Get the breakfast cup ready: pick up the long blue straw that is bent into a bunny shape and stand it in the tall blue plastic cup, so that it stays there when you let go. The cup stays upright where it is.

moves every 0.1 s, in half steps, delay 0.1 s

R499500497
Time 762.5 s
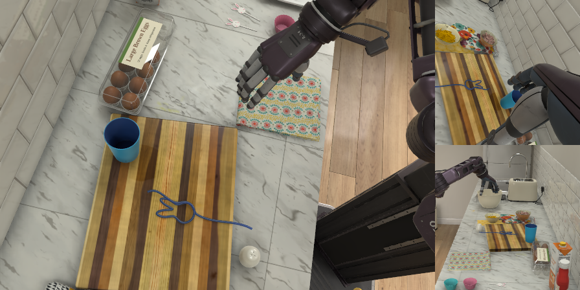C566 R541628335500600500416500446081t513490603i518589604m503590605r489590602l476588586e609601391

Rm500499500
Ri498500500m500484499r500491501l500498501
Ri496500500m500463488r500464495l502480506
Ri496500500m501453468r502446473l505455497
Ri497500500m502465463r502457456l506449473
Rl503468461
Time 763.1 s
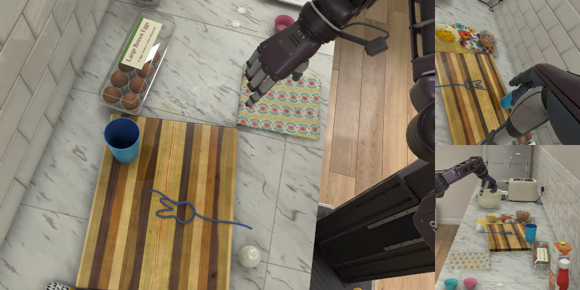C566 R541628336500600500416500446064t513490603i514589604m504545584r490542587l479553589e609601391

Rl502490471
Rm500499494l500500486
Rt500501500i500499500r500501496l501500495
R491512486t500512501i500489501m500500497
R476534472500498500500t500514501i500485501
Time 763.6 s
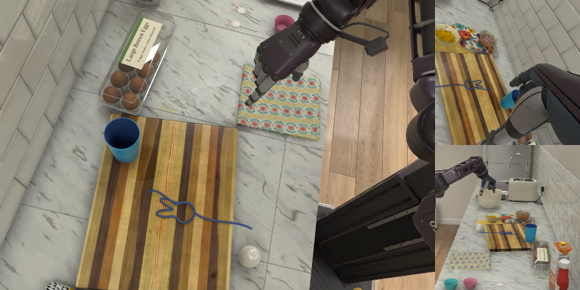C566 R541628335500600500416500446059t513491603i513587604m505536563r491534557l482533551e609601391

R460560456500494500500t500514501i500485501r500500499
R447580445500490500500t500512500i500487500
R443590441500486500500t500513500i500487500
R444594439500482500500t500505500i500497500r500500499
R445596442500480500500t501515498i501487498m500500498r500500498l500500498
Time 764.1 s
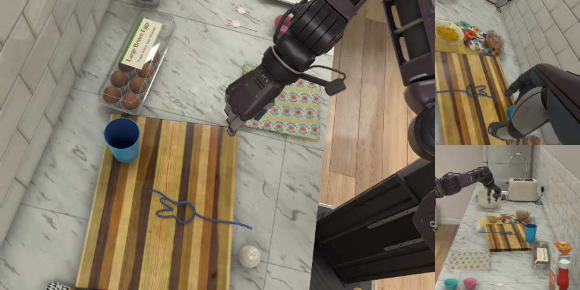C566 R530644325500600500420500440026t513512605i513564605m505536563r491534556l482533550e595603390

R447598445502478501500t500502500i500497500m500501500r500500499l500500499
R451602447501478503500t500503500m500500501
R455606452499476502500t500506499i500494499m501500500
R458608455499476502500t499500500i499501500m500500501r500500501l500500501
R462610460500476500500m499500500
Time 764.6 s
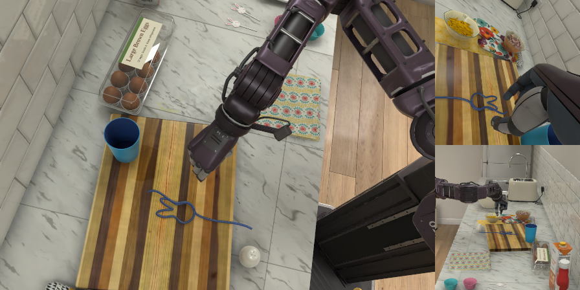C566 R518669312501600500433500426014t513521604i513557605m506536562r491534555l482533549e573615384

R467614465500480500500m499500500
R473614470499486502500t500498500
R482600479501492503500
R492580489
R498546495
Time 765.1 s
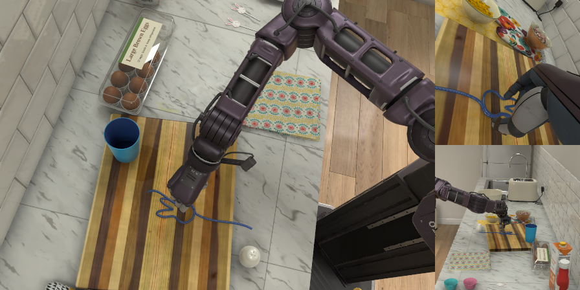C566 R511696305501600500443500418019t512517604i513561605m505537562r491534556l482533550e561631376

R501520498
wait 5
R502498496
hold
R502498496
hold
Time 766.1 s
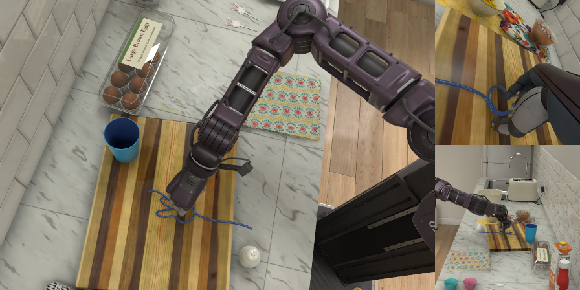C566 R511700305500600500443500418019t512517604i513561605m505537562r491534556l482533550e560634375

hold
Rt500505500i500496500
R505502498
R507508499i500496500
R507510499t500504500i500495500
R503512499
R503512499t500503500i500495500
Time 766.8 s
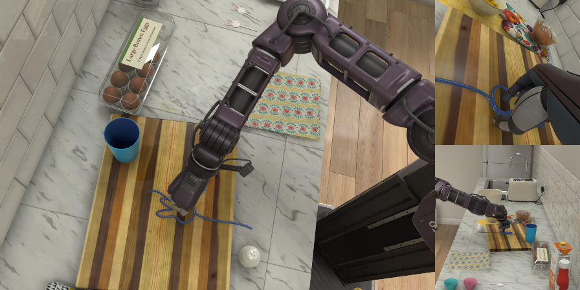C566 R512701305500600500443500418012t513522604i513557605m505536562r491534556l482533550e560634375

R501510498t500503500i500495500
Rt500503500i500495500
R503500499t500503500i501494500
Rt500504500i501494500
Ri501493499
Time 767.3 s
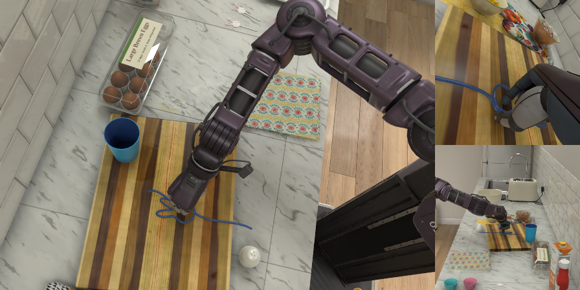C566 R512702305500600500443500418004t513527604i513551606m505536562r491534556l482533550e560634375

Rt500504500i501493499
Rt500504500
Rt500501500i500499500
R501488498t501505498i501495498m501500499r500500499l500500499
R501470498t501509497i502490496m501500497r500500497l501500498
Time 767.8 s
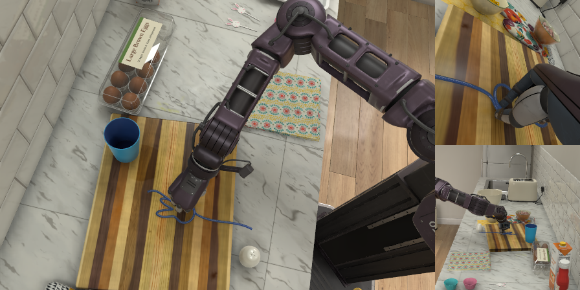C566 R512702305500600500443500418000t513530605i514545606m505536562r491534556l482533550e560634375

R496436503503502506500t501511496i502488495
R489404512508506515500m500500497l501500498
R475384526512510524500t501511496m500500497r500500498l501500498
R462386539517514532500r500500498
R452394549521516538500m500500497r500500498l500500498
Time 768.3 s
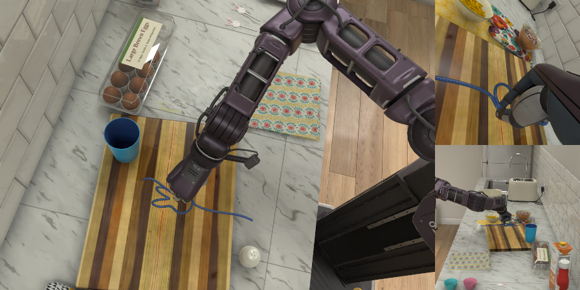C566 R509685308491599505440499420000t512531604i514543605m505537558r492534553l483533547e563627378

R444402556521518542500
R440410559523518543500t502510497m500500497r500500498l500500498
R439414561523520543500
R439422561524520544500
R438430562523520546500t502511496m500501499r500501498l500501499
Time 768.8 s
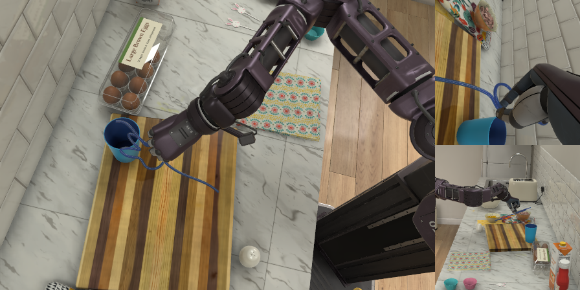C566 R494661322461588526431490429000t512531604i514543605m506537554r492533550l482533545e567620381

R436438562523520546500
R436446562524518544500
R435454561524518544500
R434464562523520546500
R441472557521518542500
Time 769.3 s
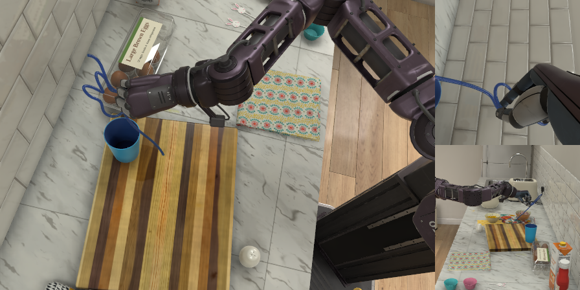C566 R477645339438561549426476437000t512532604i514544605m506538553r492534548l482534544e567620381

R454478546518514534500
R471486525512508520500
R488492510506504510500
hold
hold
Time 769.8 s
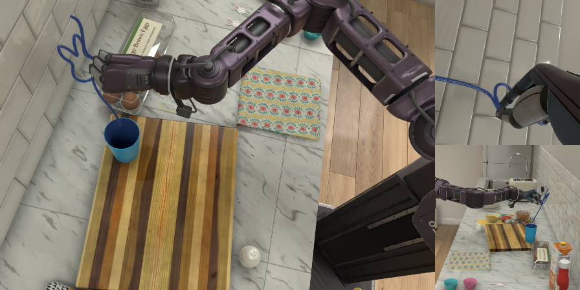C566 R467640349432539562427465441000t512532604i514544605m506538553r492534548l482534544e565623380

R501500498
R501504498
R503528495
R506554492
R508578489
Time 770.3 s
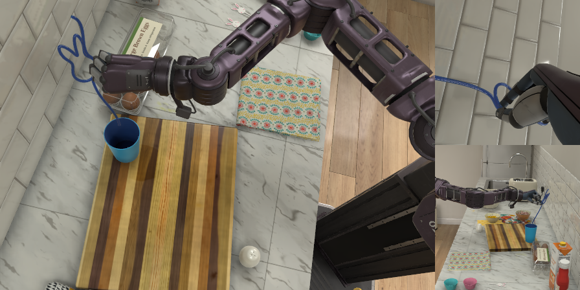C566 R467642349432539562427465441000t512532604i514544605m506538553r492534548l482534544e565623380

R511588488
R511596488
R511590488
R508570489
R506544492
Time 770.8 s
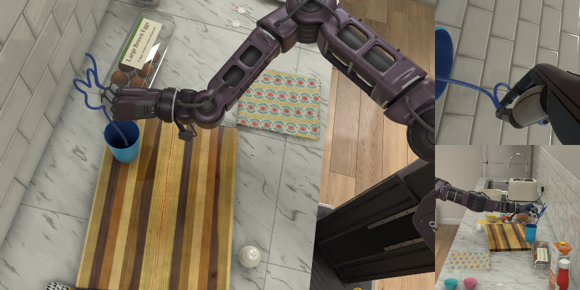C566 R469663347431538562427465441000t512532604i514544605m506538553r492534548l482534544e562629377

R505518496t503511496m500500499r500501499l500501499
R504506497
hold
hold
Rt502508497i501492497r500501500
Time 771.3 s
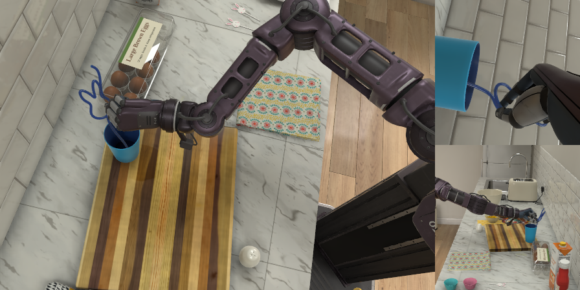C566 R470669346431539562427465441000t513532604i514544605m506538552r492535547l482535543e561632376

R504496497t501503499i501497499
R505496496t500499500i500501500r500499500
R508494493t500497500i500503500r500499500
R518486482t500495500i499505500
R534472470t500482500i499520499m500498503r500500503l500500502
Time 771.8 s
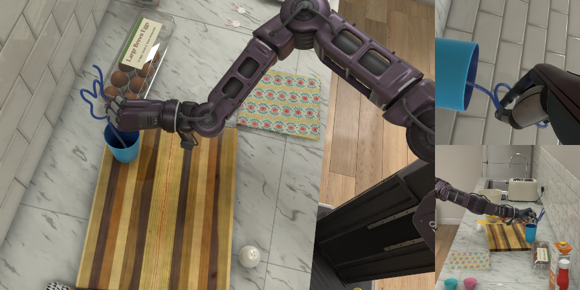C566 R470669345432539562427465441000t513530604i514545605m506538552r492535548l482535543e561632376

R545448456t500486500i499518500m500499506r500499503l500499503
R552428453t500491500i499512500m500499504r500499506l500498505
R545408458m500500505l500499503
R534406470m500500505l500500503
R518434482r500500502l501500503
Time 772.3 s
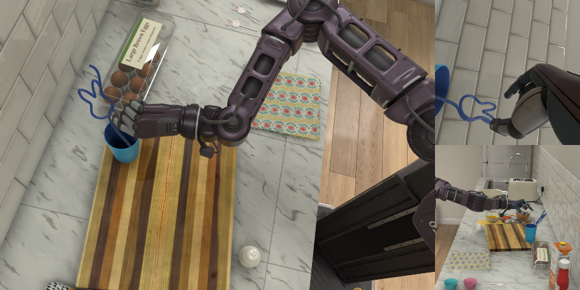C566 R480655336431539562427465441022t513515604i512563605m506536558r492534553l482533547e563627378

R506472492
hold
hold
R501498498
hold
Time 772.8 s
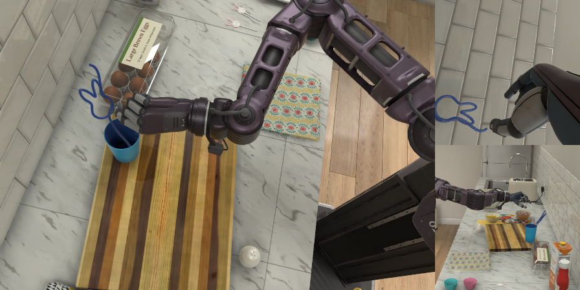C566 R482647335432539562427465441022t513515604i512563605m506536562r492534555l482533550e563626378

hold
hold
hold
hold
hold
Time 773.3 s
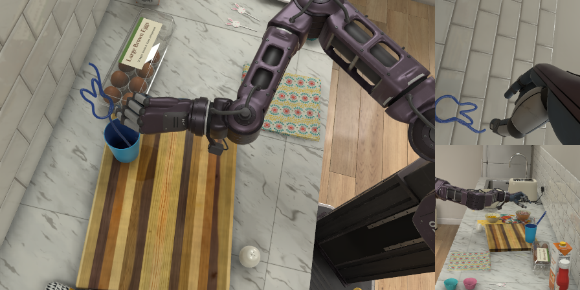C566 R482647335431539562427465441022t513515604i512563605m506536562r492534555l482533550e563626379

hold
hold
hold
hold
hold
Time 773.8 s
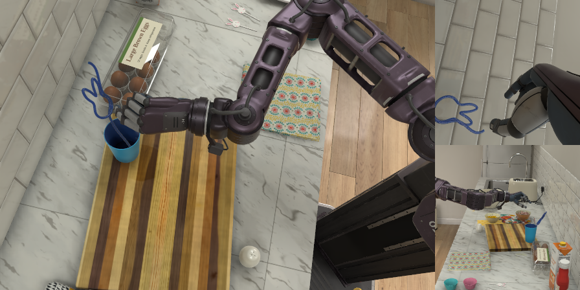C566 R482647335432539562427465441022t513515604i512563605m506536562r492534555l482533550e563626379

hold
hold
hold
hold
hold
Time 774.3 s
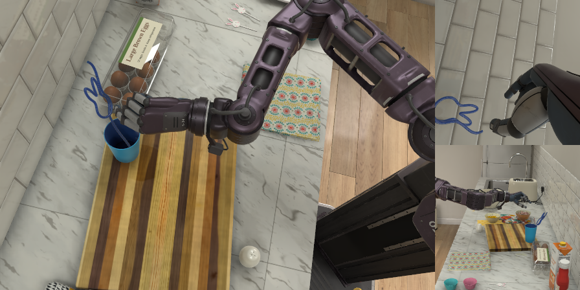C566 R482647335432539562427465441022t513515604i512563605m506536562r492534555l482533550e563626379

hold
hold
hold
hold
hold
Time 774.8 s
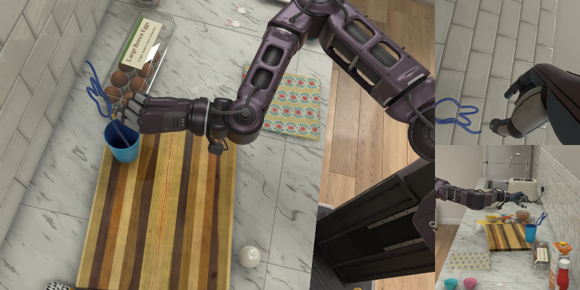C566 R482647335432539562427465441022t513515604i512563605m506536562r492534555l482533550e563626379

hold
hold
hold
hold
hold
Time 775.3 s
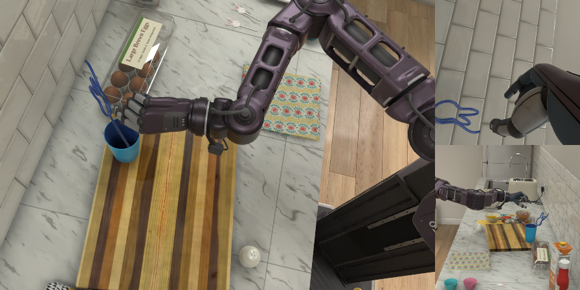C566 R482647335432539562427465441022t513515604i512563605m506536562r492534555l482533550e563626379

hold
hold
hold
hold
hold
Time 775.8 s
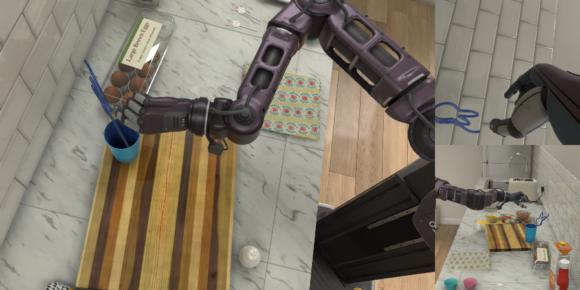C566 R482647335432539562427465441022t513515604i512563605m506536562r492534555l482533550e563626379

hold
hold
hold
hold
hold
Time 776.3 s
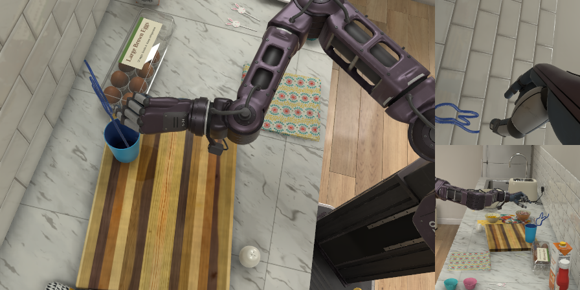C566 R482647335432539562427465441022t513515604i512563605m506536562r492534555l482533550e563626379

hold
hold
hold
hold
hold
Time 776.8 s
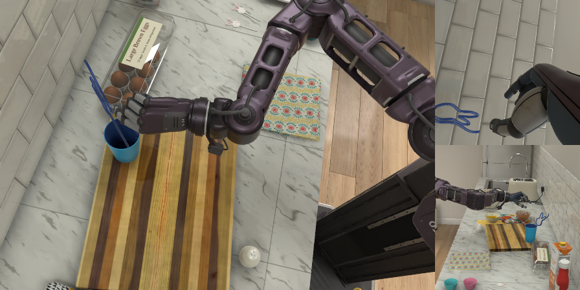C566 R482647335432539562427465441022t513515604i512563605m506536562r492534555l482533550e563626379

done
